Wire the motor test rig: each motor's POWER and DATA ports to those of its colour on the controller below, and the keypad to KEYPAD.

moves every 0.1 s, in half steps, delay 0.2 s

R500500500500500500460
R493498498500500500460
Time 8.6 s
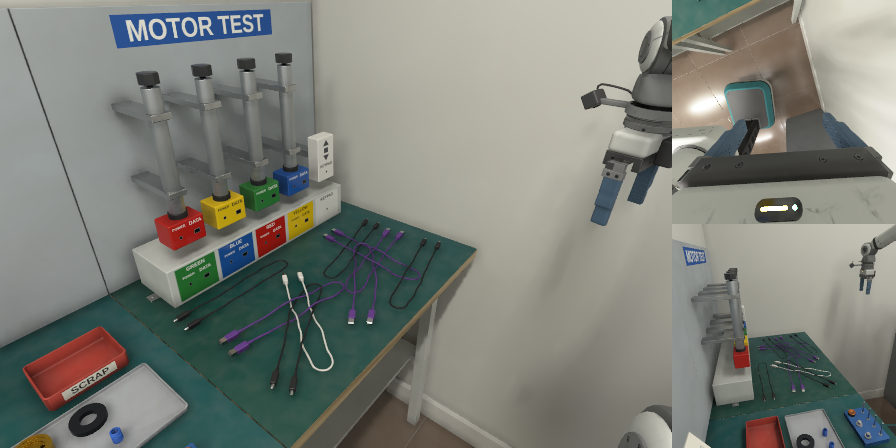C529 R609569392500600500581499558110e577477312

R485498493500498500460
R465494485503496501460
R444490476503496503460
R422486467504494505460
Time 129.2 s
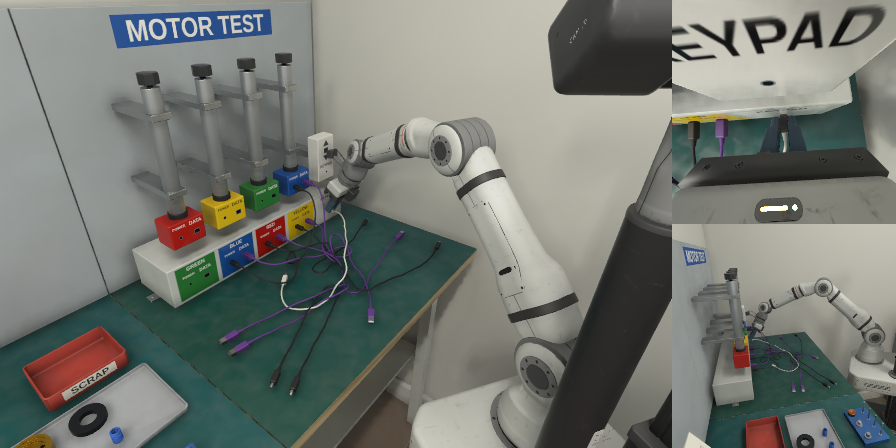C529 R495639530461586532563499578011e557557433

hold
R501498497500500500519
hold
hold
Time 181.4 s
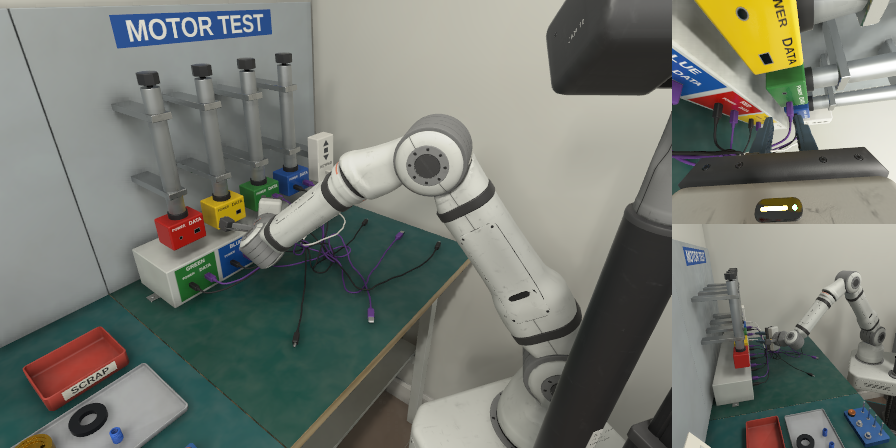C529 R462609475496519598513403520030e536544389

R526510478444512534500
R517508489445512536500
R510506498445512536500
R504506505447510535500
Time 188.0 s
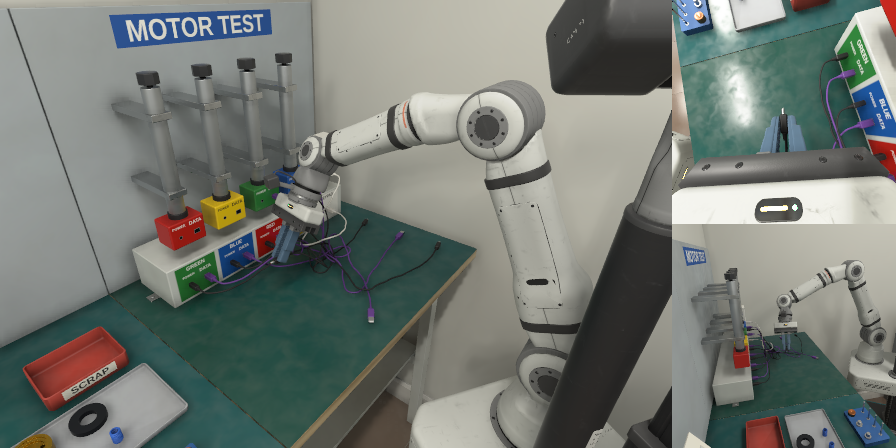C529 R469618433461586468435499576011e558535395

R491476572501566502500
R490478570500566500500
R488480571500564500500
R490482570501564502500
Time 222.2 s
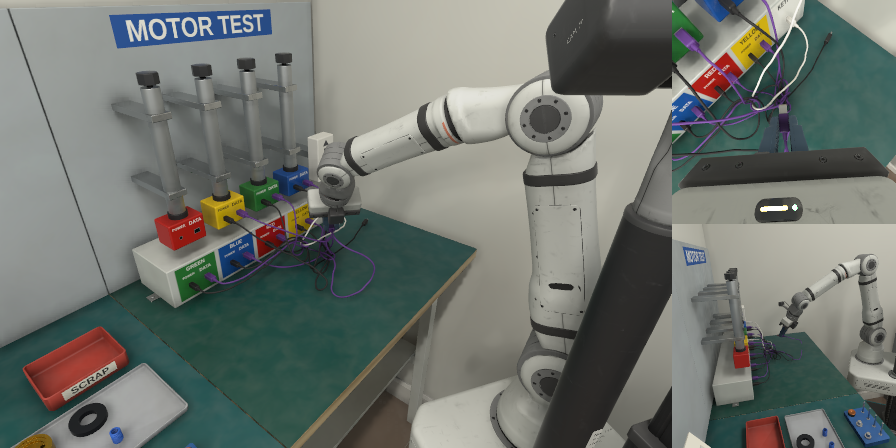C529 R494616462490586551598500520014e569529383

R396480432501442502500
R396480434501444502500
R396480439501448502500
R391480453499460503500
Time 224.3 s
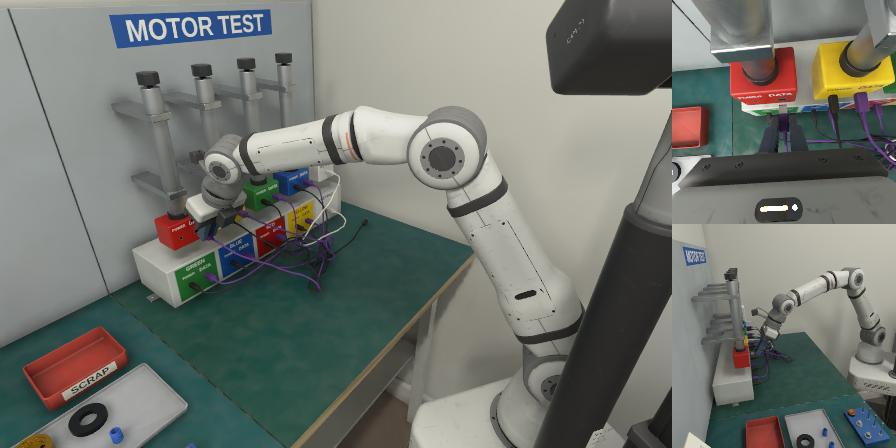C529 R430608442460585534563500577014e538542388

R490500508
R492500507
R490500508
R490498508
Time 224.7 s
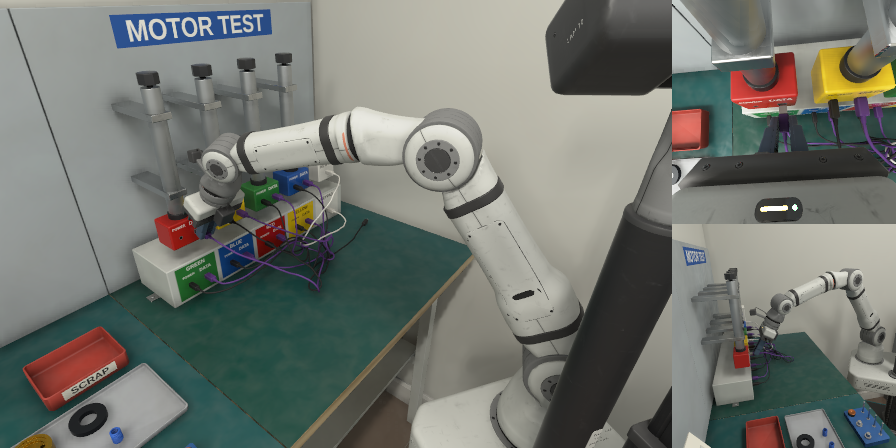C529 R428608443460585533563500577014e537544389

R489498511
R489498511
R489498511
R485498512
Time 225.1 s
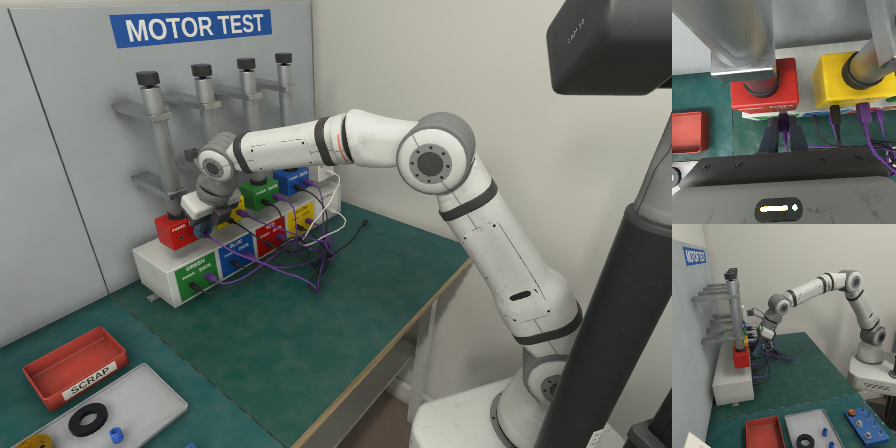C529 R427608444460586533563500577014e535545390

R484500515
hold
hold
R495500504
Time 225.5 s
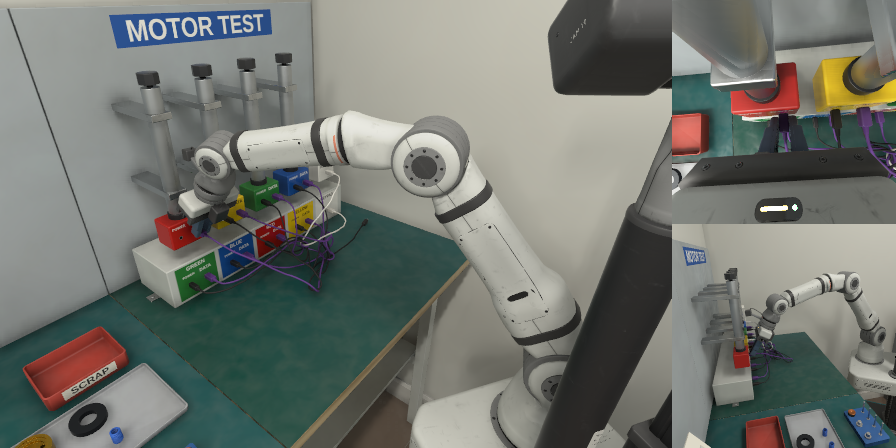C529 R426608445461586533563500577014e533547391

R502500499
hold
hold
R502498499
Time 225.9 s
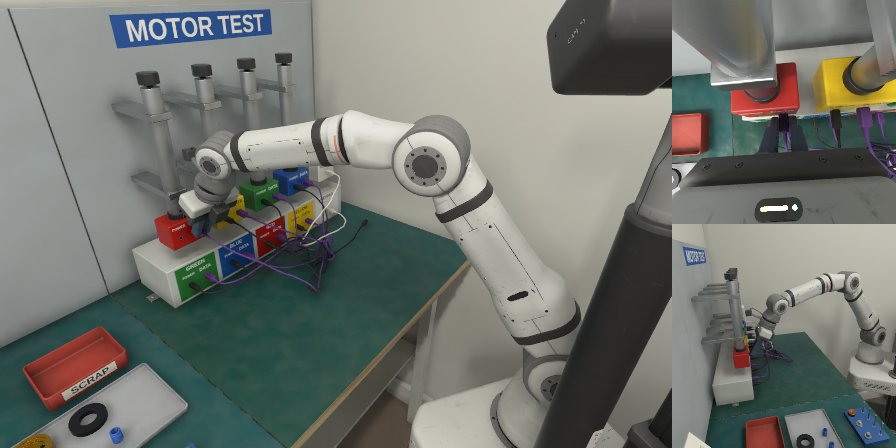C529 R426608445460585533563500578014e534546391

hold
hold
R504498499
hold
hold
R502498499
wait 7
R500500500500500500516
hold
hold
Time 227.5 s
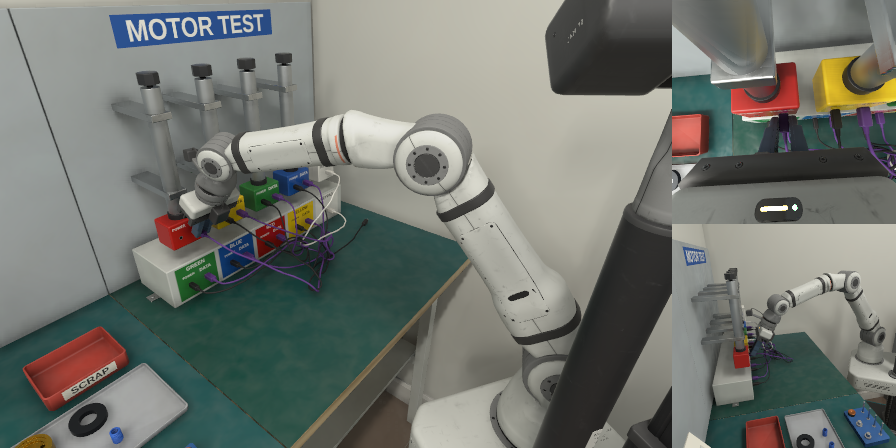C529 R426608445459585533563500578014e535546391

hold
hold
hold
R502496499
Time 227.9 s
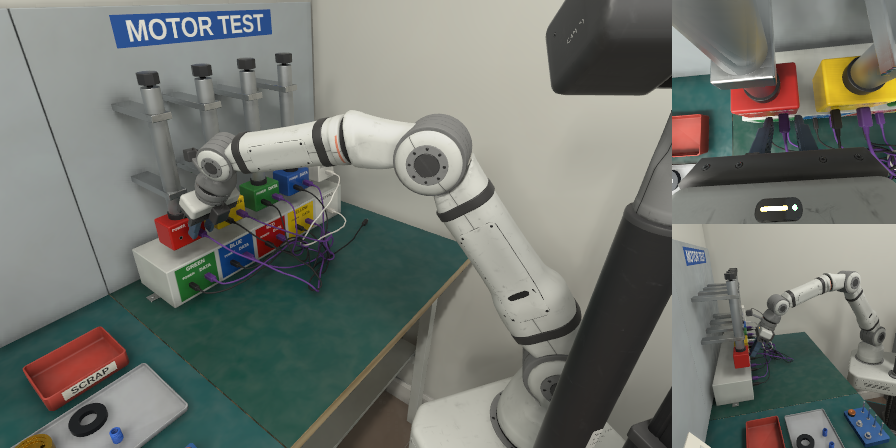C529 R426608445459585533563500578030e534546391

R508488493
R517476489500502500500
R530456489500512500500
R543438495500522500500
R560434507500534500500
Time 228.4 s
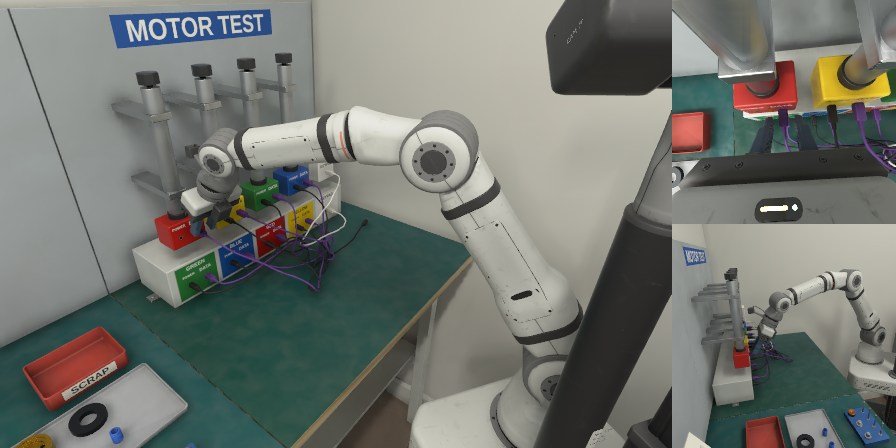C529 R427606444460585534564500577030e536544390

R575444523497542499500
R586468541497540499500
R589494554500532500500
R591512562500524500500
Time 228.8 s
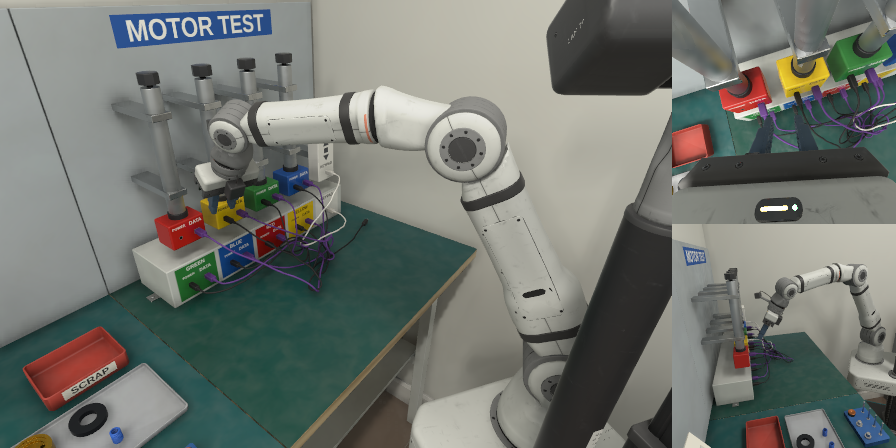C529 R441592447470585542581501558030e544539386

R593522566499520498500
R594524567499518498500
R594524567500518500500
R594524567500518500500
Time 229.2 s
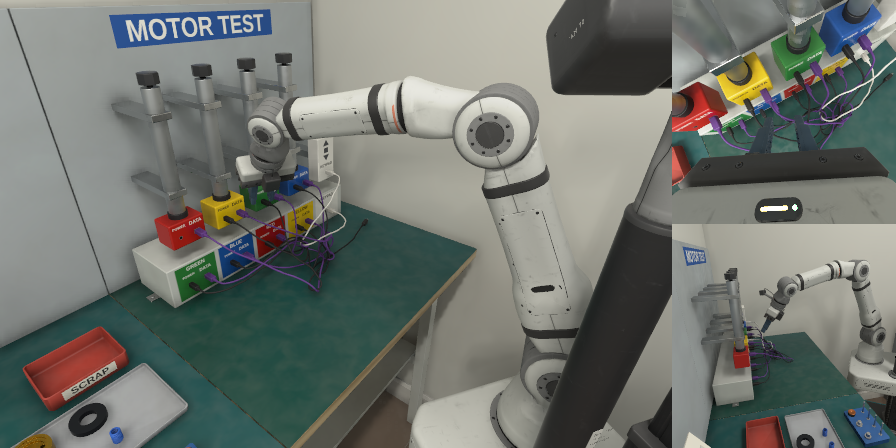C529 R458595458477586546590501545030e553535387

R592524568499518498500
R592526568499518498500
R593526566502518499500
R593524566502520499500
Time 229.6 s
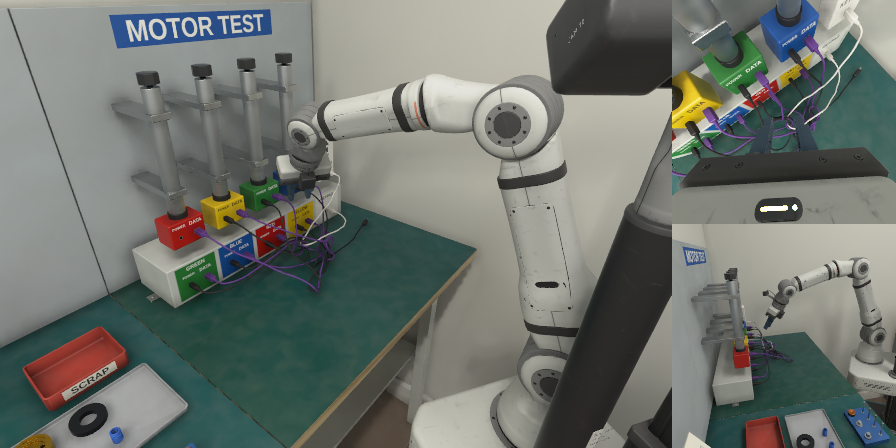C529 R478600472483586548595501533030e561532390

R591524566499520498500
R590528569499518498500
R589534567500518500500
R583542567500518500500
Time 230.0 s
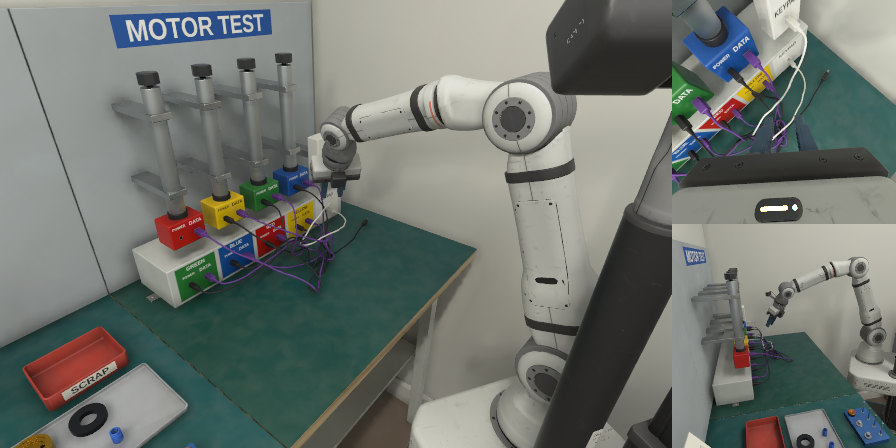C529 R500606488491586550598500518030e566532393

R575550570500518500500
R571556570500516500500
R568560568500516500500
R563560566499516498500
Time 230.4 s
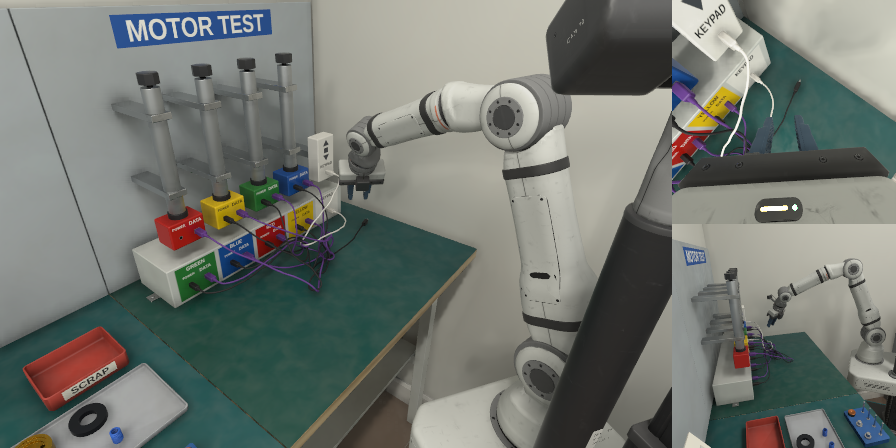C529 R517616503497586551600500505030e568533400

R550558565501514497500
R525554557502510499500
R499550549500506500500
R477546541500504500500
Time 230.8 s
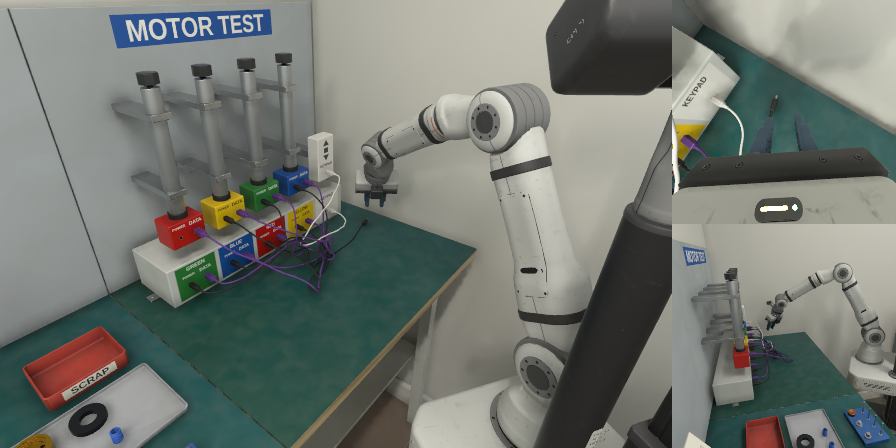C529 R528628517503586550600500495030e567538411

R468540533
R470528522
R481516513
R491506505
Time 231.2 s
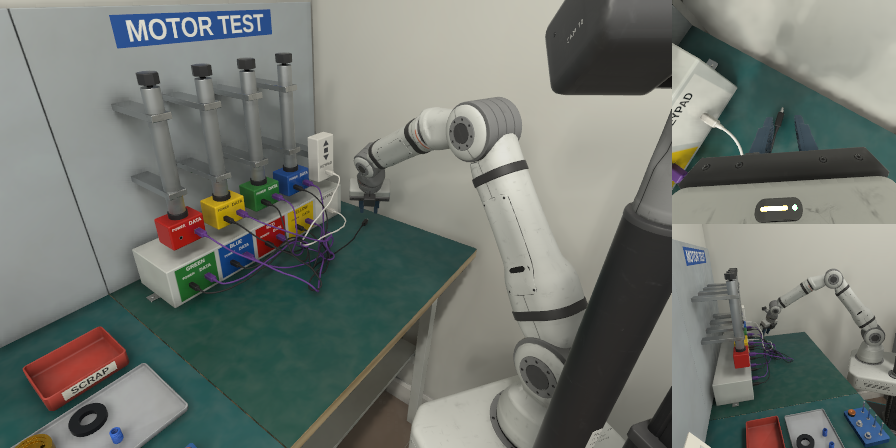C529 R524637525504586550600500492030e562546421

hold
hold
hold
hold
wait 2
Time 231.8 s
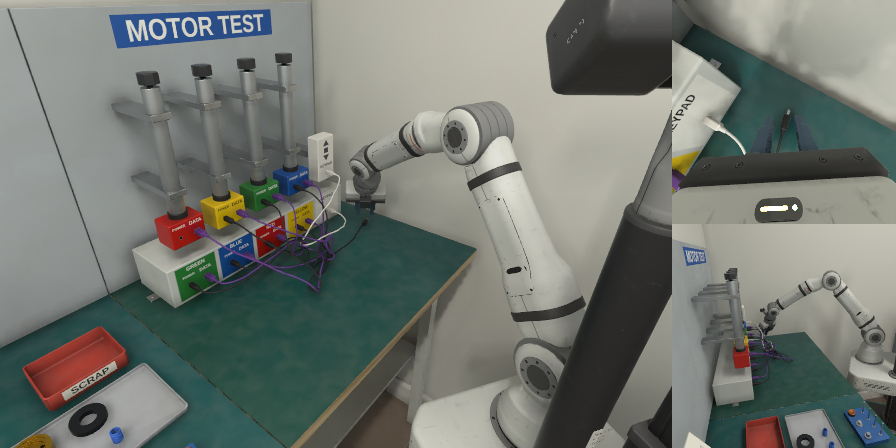C529 R522639526504586550600500492030e560548423

R500508500
R501518502
R501530502500502500500
R503536501500504500500
R502534499500504500500
R502524499
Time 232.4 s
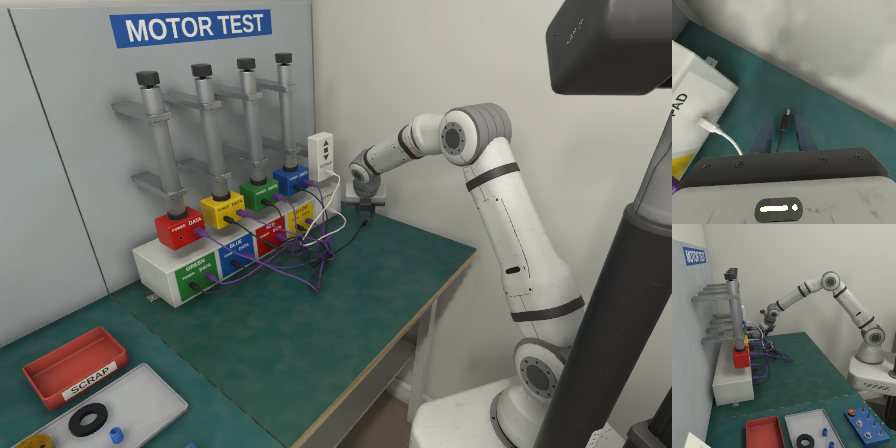C529 R522641527504586550600500492030e559549425

R500510500
hold
hold
R500498500500502500470
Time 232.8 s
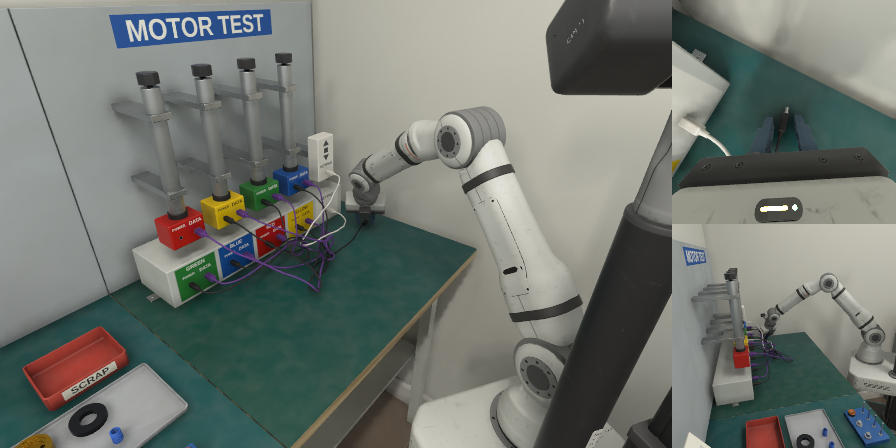C529 R523648527505586550600500490030e558551426

hold
R500500500
hold
hold
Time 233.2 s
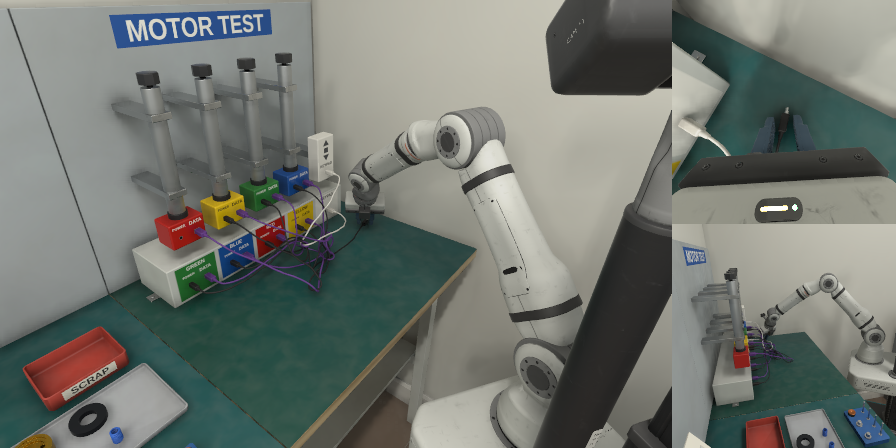C529 R522648527506586550599500489022e558551426

hold
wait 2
R503488497500498500500
R507474491500494500500
R512448481500490500500
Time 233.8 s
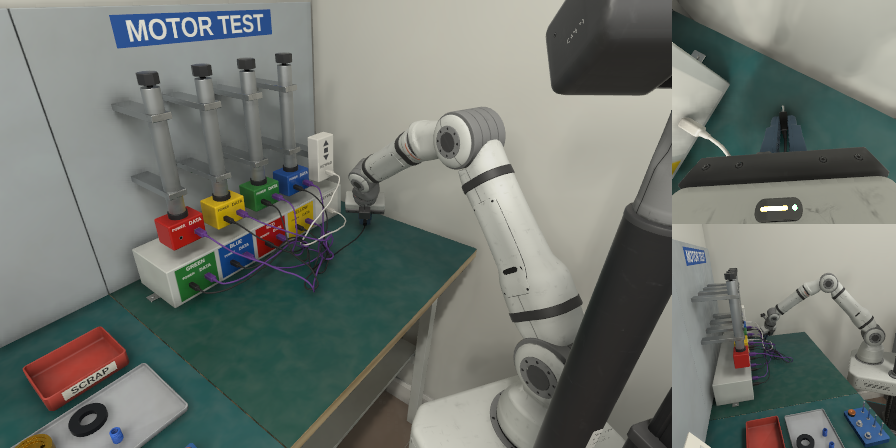C529 R522648527506586550599500489011e558551426

R512430470500486500500
R506418453500478500500
R498418439500472500500
R488418428500470500500
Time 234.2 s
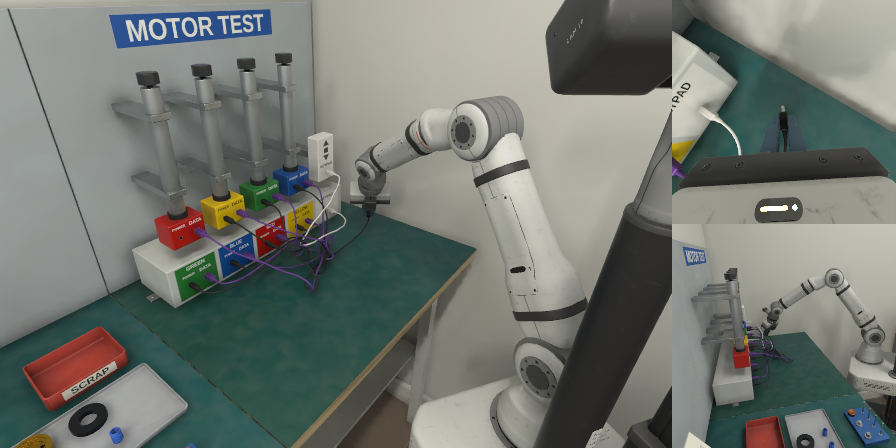C529 R525636522501586551600500498011e562545420

R481420420500468500500
R468430416500466500500
R456442416498468501500
R437458417498470501500
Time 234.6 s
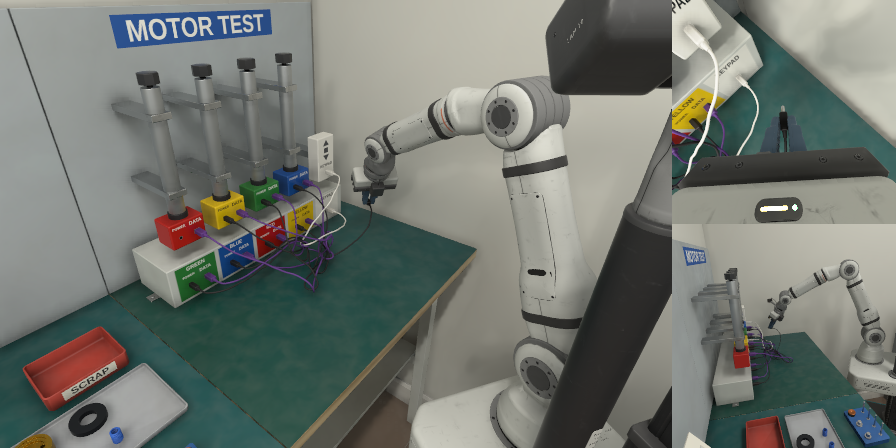C529 R522621508491586551598500517011e570535404

R426468417500472500500
R419474415500472500500
R417474416500472500500
R417476416500472500500
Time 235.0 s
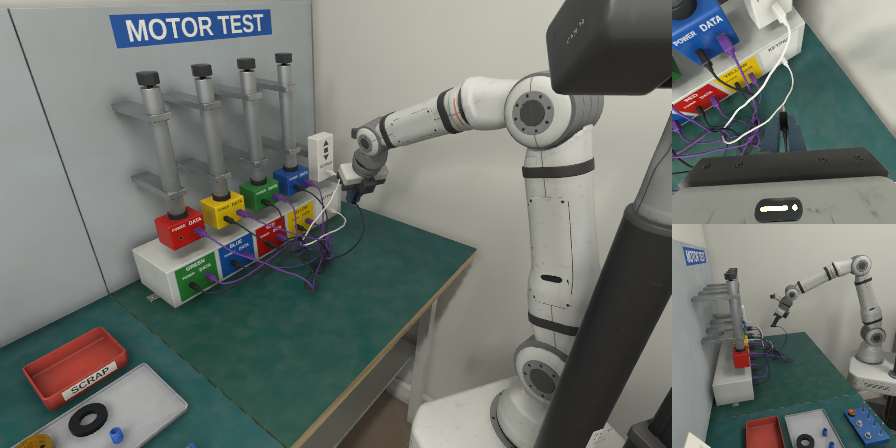C529 R508611488479586547591499541011e573530392

R419476415501474502500
R419476415499474503500
R418478418499474503500
R418484424500474500500
